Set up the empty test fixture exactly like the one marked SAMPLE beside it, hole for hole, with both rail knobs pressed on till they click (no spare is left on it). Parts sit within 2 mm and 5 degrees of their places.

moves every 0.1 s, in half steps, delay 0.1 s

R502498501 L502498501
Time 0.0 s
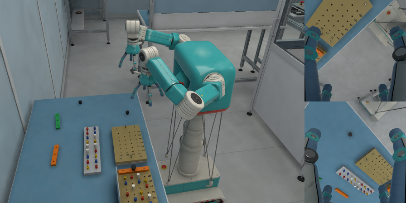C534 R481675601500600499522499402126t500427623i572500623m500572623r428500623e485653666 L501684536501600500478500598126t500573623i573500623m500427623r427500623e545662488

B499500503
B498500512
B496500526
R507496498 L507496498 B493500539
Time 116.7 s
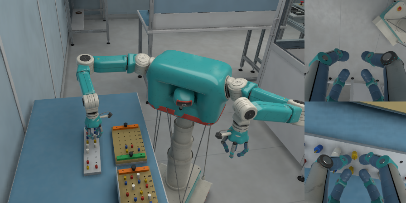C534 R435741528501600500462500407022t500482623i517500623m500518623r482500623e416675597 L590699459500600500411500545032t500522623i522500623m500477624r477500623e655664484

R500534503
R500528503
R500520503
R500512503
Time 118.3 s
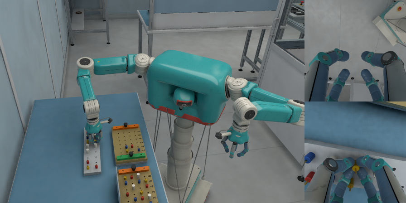C534 R435750528501600500462500407009t500489624i511500624m500512624r489500624e416680596 L590699459500600500411500545032t500522623i522500623m500477624r477500623e655664484

hold
R500494500
R500478500
R507460501
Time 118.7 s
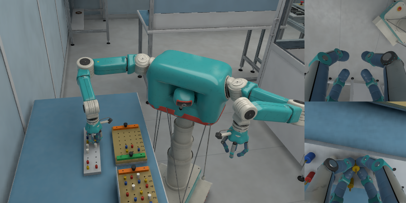C534 R435749528501600500462500407008t500490623i511500624m500512623r490500624e416680596 L590699459500600500411500545032t500522623i522500623m500477624r477500623e655664484

R534450500e502472491
R564452498
R589468496
R606486494
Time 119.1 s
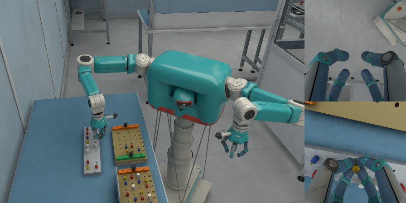C534 R442741528501600500463500407008t500490623i511500624m500512623r490500624e416675595 L590699459500600500411500545032t500522623i522500623m500477624r477500623e655665484

R612494493
R609496494
R606496494
R599498496
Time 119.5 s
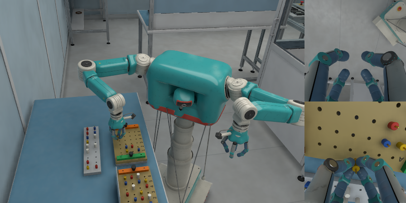C534 R468740526501600500462500407008t500490623i511500624m500512623r490500624e420677583 L590699459500600500411500545032t500522623i522500623m500477624r477500623e655665484

R575500497
R552502499
R527502502
R510498500
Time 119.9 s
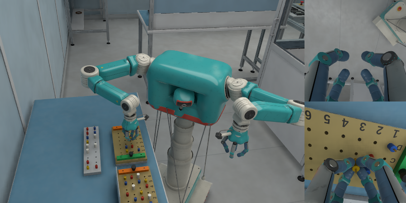C534 R482741525501600500462500407008t500490623i511500624m500512623r490500624e426679572 L590699459500600500411500545032t500522623i522500623m500477624r477500623e655665484

Re500492500
hold
hold
hold
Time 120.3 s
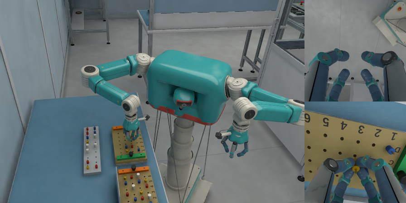C534 R483740525501600500462500407008t500490623i511500624m500512623r490500624e427678571 L590699459500600500411500545032t500522623i522500623m500477624r477500623e655664484

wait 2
R499496502
hold
Ri493499497m500495497r507499497
hold
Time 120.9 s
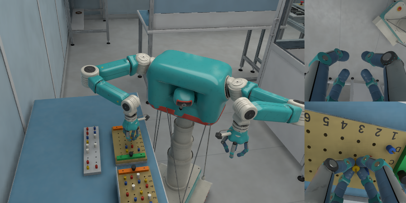C534 R482741525501600500462500407008t500490623i511500624m500512623r490500624e427678571 L590699459500600500411500545032t500522623i522500623m500477624r477500623e655664484

hold
R500504503
R500510503497500500500
R503512503
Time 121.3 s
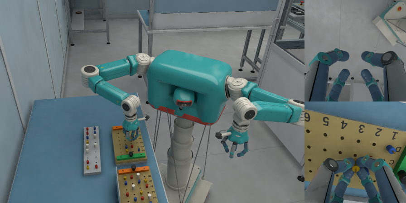C534 R482741525501600500462500407008t500490623i511500624m500512623r490500624e427679571 L590699459500600500411500545032t500522623i522500623m500477624r477500623e655664484

R502512501
R502512501
R499512502
R500510503
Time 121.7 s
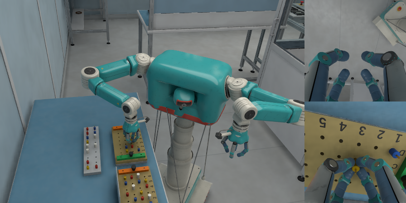C534 R483745525501600499462499407008t500490623i511500624m500512623r490500624e427681571 L590699459500600500411500545032t500522623i522500623m500477624r477500623e655664484

R502508501
hold
hold
hold
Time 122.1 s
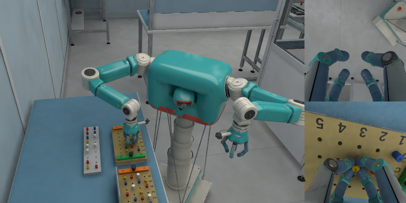C534 R483747525501600499462499407008t500490623i511500624m500512623r490500624e427682571 L590699459500600500411500545032t500522623i522500623m500477624r477500623e655664484

R500498503t500502499i497499498m500498499r504499498
Rt500499500i499500500m500499500r501500500
Rt500498500i501500500m500501500r498500500
R500492500t500497500i503500500m500503500r497500500
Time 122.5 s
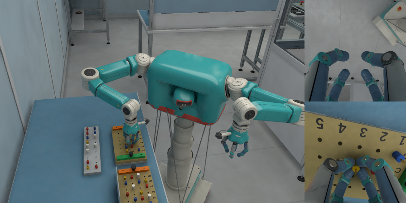C534 R482747525501600499462499407009t500489624i512500624m500512623r489500624e427682571 L590699459500600500411500545032t500522623i522500623m500477624r477500623e655664484

R500478500t500496500i504500500m500504500r496500500
R497462497t500495500i506500500m500506500r493500500
R481456479m500503500r494500499
R460460457i503500499r497500499
